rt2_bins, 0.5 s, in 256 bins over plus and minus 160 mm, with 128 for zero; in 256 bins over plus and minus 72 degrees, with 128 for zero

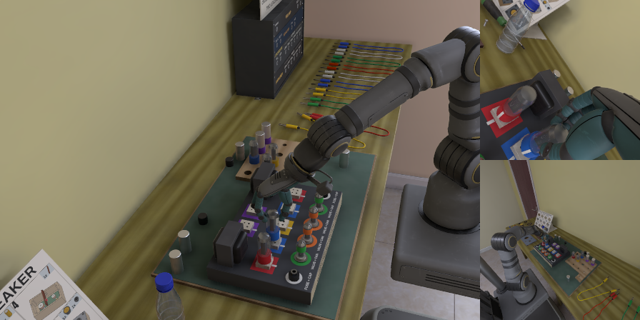R 425 272 134, 1 0 -100, 96 28 0, 21, tips 13 22 104, 18 56 105, 3 56 105. Base. Camera 194 988 781, 32 -77 -55, -94 -35 -5

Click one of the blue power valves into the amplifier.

0 127 128 121 128 128 128 237 129 130 128 129 127 128 128 128 128 128 128 128
